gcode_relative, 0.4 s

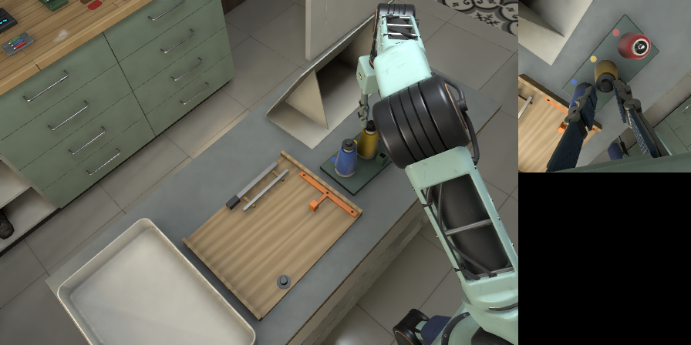R 499 -294 168, 1 -1 -100, -58 -81 0, 30. Base. Camera 176 304 968, 44 -31 -84, -69 -71 -9

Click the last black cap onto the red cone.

G91 G1 X-16.5 Y75.3 Z15.2
